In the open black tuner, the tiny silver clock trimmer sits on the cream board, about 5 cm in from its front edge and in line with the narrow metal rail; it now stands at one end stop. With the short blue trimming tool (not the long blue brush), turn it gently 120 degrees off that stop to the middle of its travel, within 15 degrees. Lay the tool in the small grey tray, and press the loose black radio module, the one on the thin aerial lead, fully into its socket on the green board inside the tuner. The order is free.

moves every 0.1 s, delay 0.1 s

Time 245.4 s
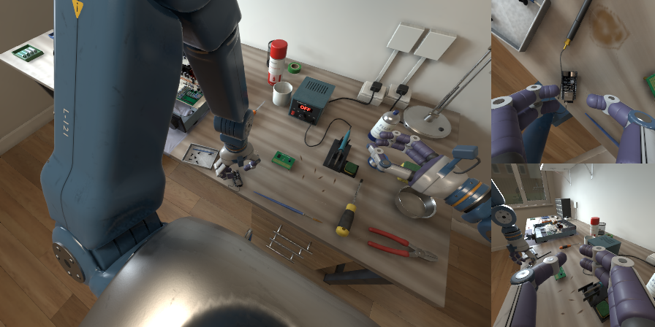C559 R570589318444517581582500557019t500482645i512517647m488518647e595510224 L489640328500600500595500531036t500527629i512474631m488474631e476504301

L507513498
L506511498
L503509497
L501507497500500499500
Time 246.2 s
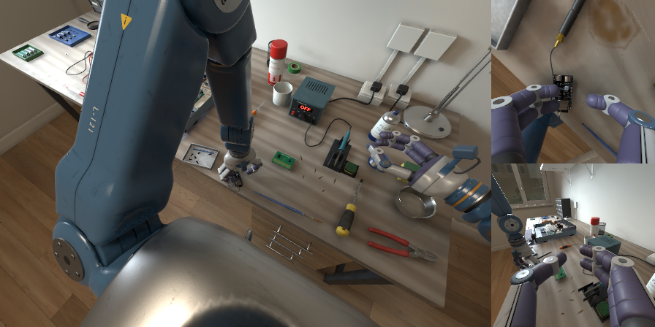C559 R570589318444517581582500557019t500482645i512517647m488518647e594510224 L491647329500600499595500532036t500527629i512474631m488474631e481510306

L495501496
L494502496
L495502496
L497502497501500500500
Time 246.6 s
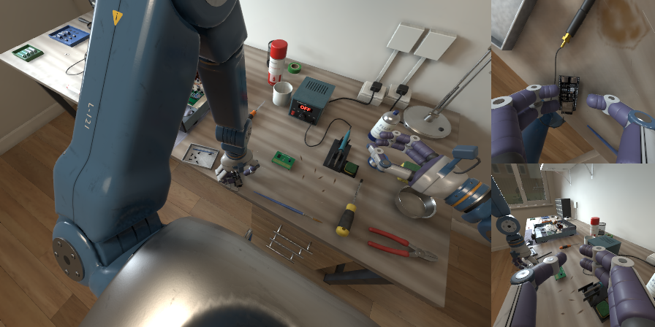C559 R570589318444517581582500557019t500482645i512517647m488518647e595510224 L488648328500600499595500532036t500527629i512474631m488474631e477510308

L498502498
L499503498
L500503498
L500503499
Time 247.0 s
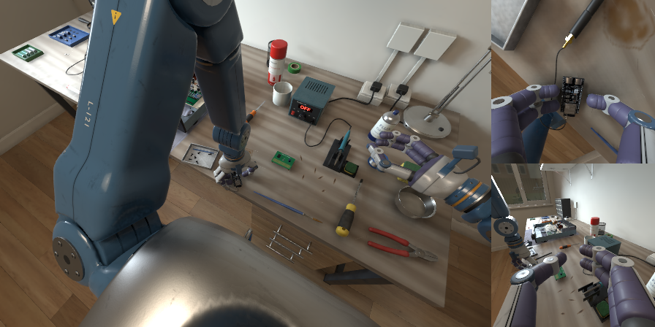C559 R570589318444517581582500557019t500482645i512517647m488518647e594510224 L487649328500600500595500532036t500527629i512474631m488474631e476511310

L500502499
L500502498
hold
Li500500501m500500501
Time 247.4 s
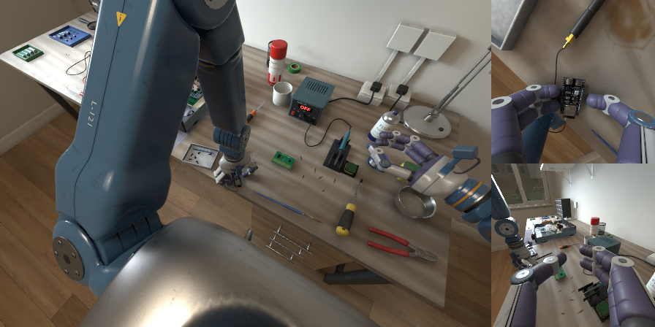C559 R570589318444517581582500557019t500482645i512517647m488518647e595510224 L487650328500600500595500532035t500527629i512474630m488474630e477511310

hold
hold
hold
Lt500495501i500504501m500504501
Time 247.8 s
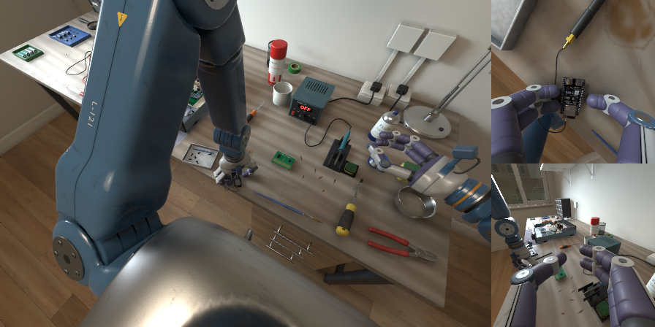C559 R570589318444517581582500557019t500482645i512517647m488518647e595510224 L487650328500600500595500532036t500527629i512474630m488475630e477511310

hold
Li500505500m500504500
Lt500497500i500505500m500505500
Li500505500m500505500
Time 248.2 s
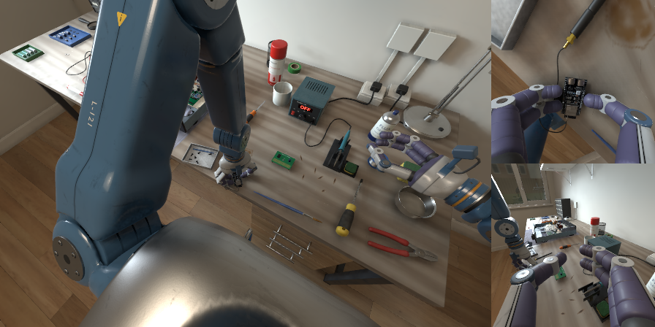C559 R570589318444517581582500557019t500482645i512517647m488518647e594510224 L487650328500600500595500532027t500523630i512478630m488478630e477511310

Lt500503500i500505500m500501500
Li500504500m500499500
Lt500501500i500500501m500500501
Lt500497499i500501500m500502500
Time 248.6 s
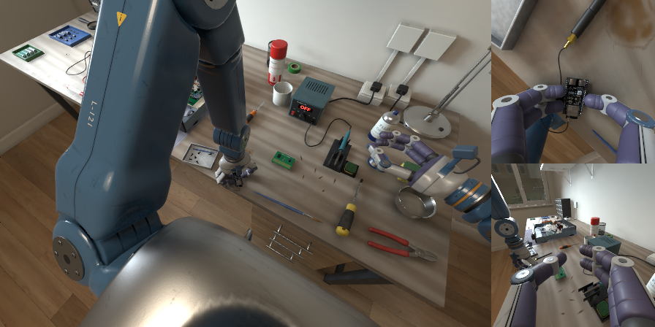C559 R570589318444517581582500557019t500482645i512517647m488518647e595510224 L487650328500600500595500532026t500524629i512482630m488480630e477511310

Lt500496499i500502500m500503500
Lt500496499
hold
hold
L500498499
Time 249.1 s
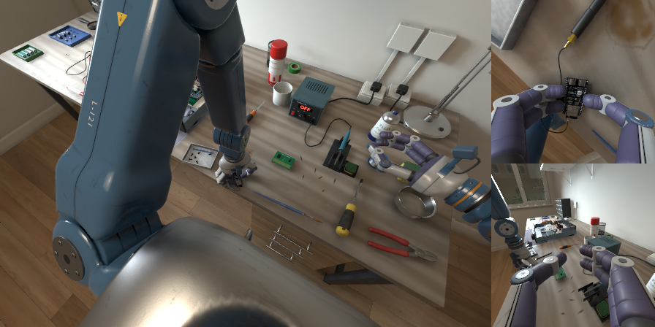C559 R570589318444517581582500557019t500482645i512517647m488518647e594510224 L487650328500600500595500532024t500522629i512482630m488481630e477511310

L500495499
L500493499
L500491499t500497499i500502499m500503499
L500488500
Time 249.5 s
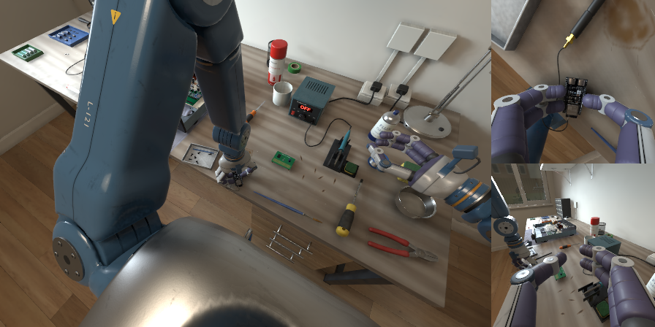C559 R570589318444517581582500557019t500482645i512517647m488518647e594510224 L487648328500600500595500532022t500521629i512483630m488481630e476510309

L500487500
L500487501i500503499
L500489501
L500493500
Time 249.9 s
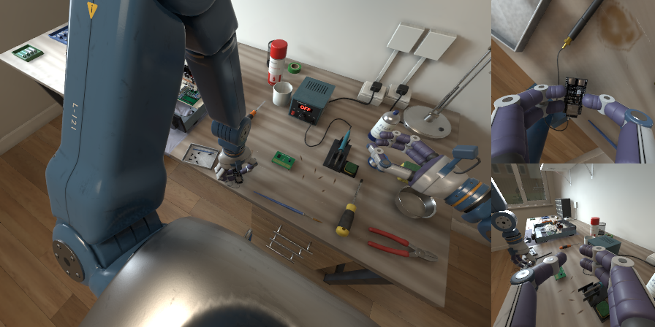C559 R570589318444517581582500557019t500482645i512517647m488518647e594510224 L487643328500600500595500532022t500521629i512483630m488482630e474506306

L499497499
L499499499
hold
hold
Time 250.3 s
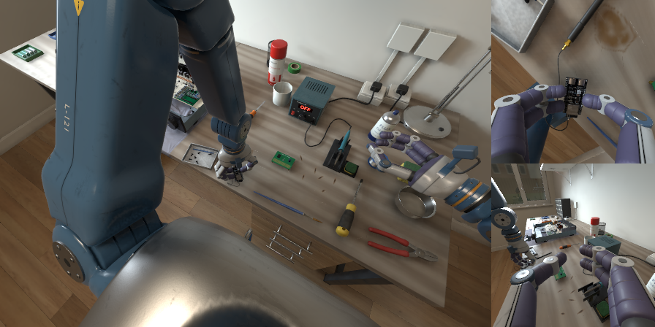C559 R570589318444517581582500557019t500482645i512517647m488518647e594510224 L487642329500600500595500532022t500521629i512483630m488482630e473505305

hold
hold
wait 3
L500495506
L501489514501501500500
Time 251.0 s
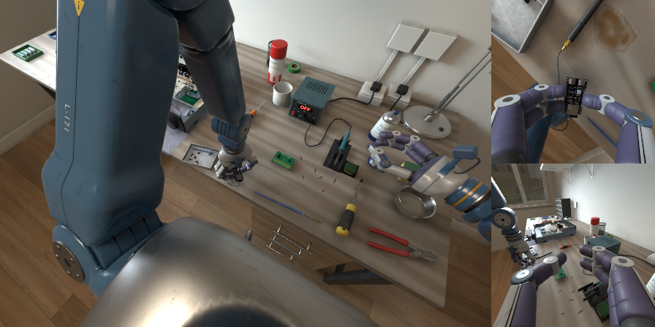C559 R570589318444517581582500557019t500482645i512517647m488518647e594510224 L488642329500600500595500532022t500521629i512483630m488482630e473505305

L501482525503501499500
L499478534504501499500
L497477540504502499500
L494479540504502499500
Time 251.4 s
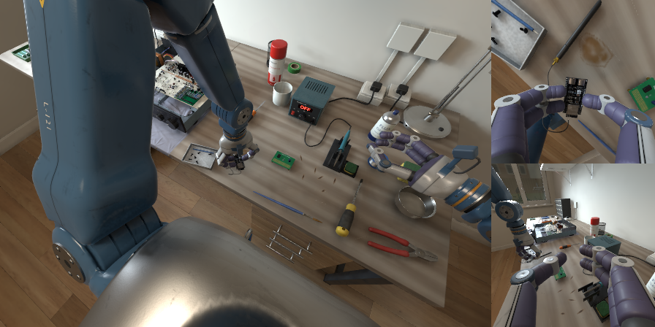C559 R570589318444517581582500557019t500482645i512517647m488518647e594510224 L489635339502600503595498531022t500521629i512483630m488482630e463503306

L491480541505501499500
L488482540506501500500
L485485538507500500500
L482486539507499499500
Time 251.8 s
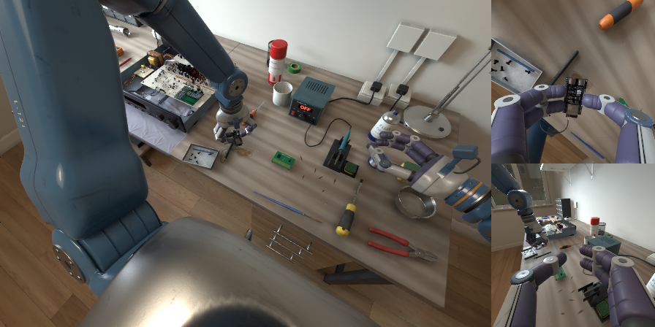C559 R570589318444517581582500557019t500482645i512517647m488518647e595510224 L486626359504599510596494529022t500521629i512483630m488482630e445505312

L479487538506498499500
L476488538505496500500
L473491535504493500500
L470494533504490500500
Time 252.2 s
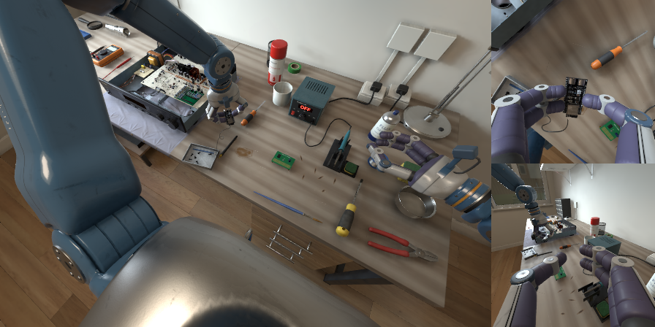C559 R570589318444517581582500557019t500482645i512517647m488518647e595510224 L480622374505598517595490531022t500521629i512483630m488482630e434509315

L468496531502488499500
L466497529500486499500
L464497528499484499500
L464497526498484499500
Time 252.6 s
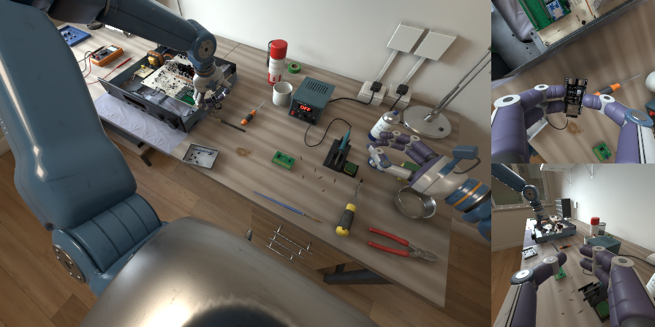C559 R570589318444517581582500557019t500482645i512517647m488518647e595510224 L467620389504598520588487546022t500521629i512483630m488482630e423516319

L465497525496483499500
L467498522495483499500
L470499519494484500500
L471501516493484500500
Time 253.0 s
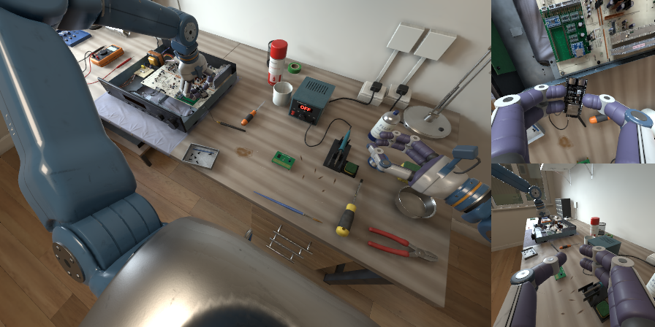C559 R570589318444517581582500557019t500482645i512517647m488518647e595510224 L454620400501599515574489566022t500521629i512483630m488482630e420523323

L475505513493484499500
L479510510493484499500
L486516505494487500500
L492519501496490501500
